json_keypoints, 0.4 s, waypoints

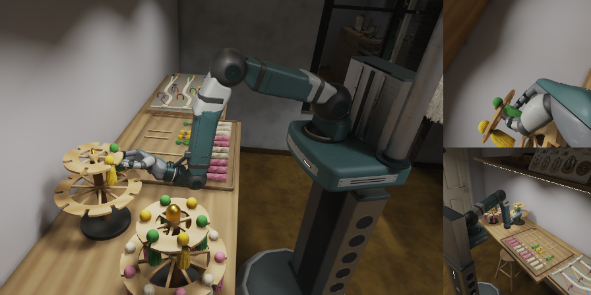R 678 39 199, 71 60 37, 62 -78 9, 9, tips 16 30 124, 15 63 125, 7 45 63. Base. Camera 568 741 658, -20 -83 -51, -98 20 6
{"arm": {"points": [593.5, -33.3, 154.5, 669.4, 50.3, 197.7, 687.0, 28.0, 200.4], "thumb": [16.4, 30.5, 123.7], "index": [15.2, 63.3, 125.0], "middle": [6.6, 44.7, 62.7]}, "base": [0.0, 0.0, 0.000]}

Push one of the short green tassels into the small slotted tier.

{"arm": {"points": [593.7, -33.1, 154.5, 668.5, 51.8, 197.4, 688.3, 26.9, 200.4], "thumb": [16.2, 26.9, 123.9], "index": [15.1, 66.7, 125.4], "middle": [6.5, 44.3, 63.5]}, "base": [0.0, 0.0, 0.001]}
